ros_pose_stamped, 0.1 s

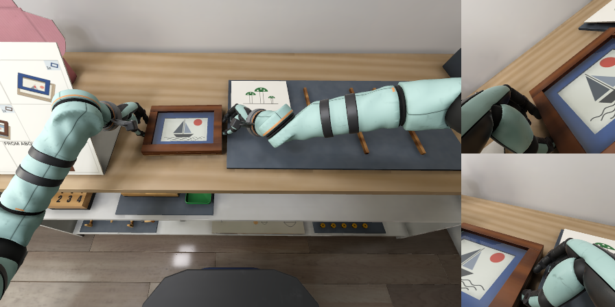R 563 17 783, 2 62 -78, 100 -1 2, 16, tips 11 20 104, 12 61 105, 5 36 61. L 557 242 785, 2 -19 -98, -100 -2 -1, 18, tips 11 -19 104, 12 -62 105, 5 -37 61. Base. Head 0 46. Camera 194 1 1256, 51 0 -86, 0 -100 0
right_pose: {position: {x: 0.5625, y: 0.0168, z: 0.7832}, orientation: {x: -0.668, y: -0.667, z: -0.240, w: 0.228}}
right_gripper: {position: 0.0160}
right_thumb: {thumb_x: 0.0108, thumb_y: 0.0199, thumb_z: 0.1040}
right_index: {index_x: 0.0124, index_y: 0.0606, index_z: 0.1054}
right_middle: {middle_x: 0.0054, middle_y: 0.0363, middle_z: 0.0610}
left_pose: {position: {x: 0.5565, y: 0.2419, z: 0.7846}, orientation: {x: 0.709, y: -0.698, z: 0.074, w: 0.064}}
left_gripper: {position: 0.0179}
left_thumb: {thumb_x: 0.0110, thumb_y: -0.0188, thumb_z: 0.1038}
left_index: {index_x: 0.0123, index_y: -0.0618, index_z: 0.1051}
left_middle: {middle_x: 0.0053, middle_y: -0.0366, middle_z: 0.0610}
base: {forward: 0.0000, left: 0.0000, turn_left: 0.000}
head: {pan: 0.000, tilt: 0.798}

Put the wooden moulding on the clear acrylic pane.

right_pose: {position: {x: 0.5614, y: 0.0183, z: 0.7821}, orientation: {x: -0.666, y: -0.668, z: -0.240, w: 0.228}}
right_gripper: {position: 0.0155}
right_thumb: {thumb_x: 0.0129, thumb_y: 0.0195, thumb_z: 0.1042}
right_index: {index_x: 0.0126, index_y: 0.0601, index_z: 0.1057}
right_middle: {middle_x: 0.0054, middle_y: 0.0363, middle_z: 0.0609}
left_pose: {position: {x: 0.5561, y: 0.2399, z: 0.7841}, orientation: {x: 0.708, y: -0.699, z: 0.074, w: 0.065}}
left_gripper: {position: 0.0178}
left_thumb: {thumb_x: 0.0130, thumb_y: -0.0184, thumb_z: 0.1040}
left_index: {index_x: 0.0132, index_y: -0.0611, index_z: 0.1052}
left_middle: {middle_x: 0.0053, middle_y: -0.0364, middle_z: 0.0606}
base: {forward: 0.0000, left: 0.0002, turn_left: 0.000}
